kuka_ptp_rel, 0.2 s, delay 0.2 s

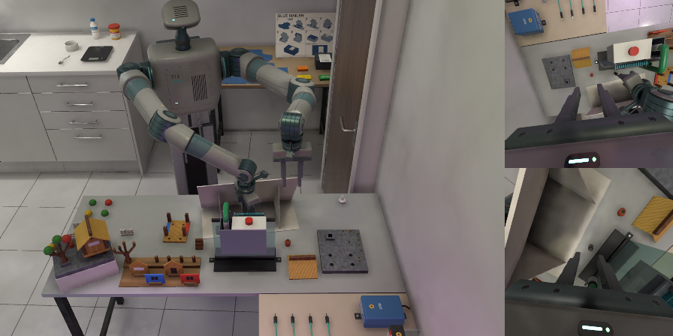R joints 93 -9 -122 58 -66 64 -41, 657 118 148, -4 2 -100, 98 20 -4, 43. L joints 95 24 -79 55 -95 106 15, 770 257 399, -3 4 -100, -27 -96 -3, 42. Torso joints 806. Base. Camera 1949 -186 1491, -75 19 -63, 26 96 -2

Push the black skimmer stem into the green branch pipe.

R: PTP_REL {A1 -2.10, A2 -0.20, A3 0.46, A4 -1.56, A5 -1.69, A6 -0.14, A7 -0.56}
L: PTP_REL {A1 -0.02, A2 0.05, A3 0.01, A4 0.11, A5 0.00, A6 -0.02, A7 0.06}
